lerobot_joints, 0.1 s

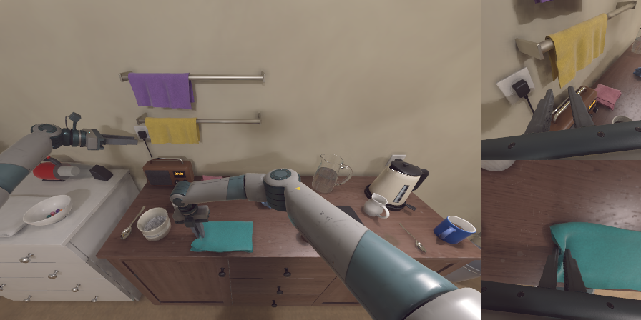R joints 76 -12 -103 71 79 -82 85, 534 179 125, 0 -9 -100, 0 -100 9, 11. L joints 70 57 -53 53 124 -61 -63, 817 512 438, 66 -62 -42, -68 -73 0, 30. Torso joints 751. Base. Head 0 35. Camera 144 4 801, 82 0 -58, 0 -100 0
{"right_j1.pos": 76.2, "right_j2.pos": -11.7, "right_j3.pos": -102.6, "right_j4.pos": 70.8, "right_j5.pos": 79.3, "right_j6.pos": -81.8, "right_j7.pos": 85.4, "right_grip.pos": 8, "left_j1.pos": 70.5, "left_j2.pos": 57.2, "left_j3.pos": -53.3, "left_j4.pos": 53.2, "left_j5.pos": 124.3, "left_j6.pos": -61.1, "left_j7.pos": -63.1, "left_grip.pos": 23, "t1.pos": 751.1, "forward.pos": 0.0, "left.pos": 0.0, "turn_left.pos": 0.0, "pan.pos": 0.0, "tilt.pos": 34.9}

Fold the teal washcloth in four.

{"right_j1.pos": 76.7, "right_j2.pos": -10.0, "right_j3.pos": -102.0, "right_j4.pos": 73.5, "right_j5.pos": 79.2, "right_j6.pos": -81.5, "right_j7.pos": 86.2, "right_grip.pos": 6, "left_j1.pos": 70.5, "left_j2.pos": 57.2, "left_j3.pos": -53.3, "left_j4.pos": 53.2, "left_j5.pos": 124.3, "left_j6.pos": -61.1, "left_j7.pos": -63.1, "left_grip.pos": 23, "t1.pos": 751.0, "forward.pos": 0.1, "left.pos": 0.0, "turn_left.pos": 0.0, "pan.pos": -0.1, "tilt.pos": 34.9}
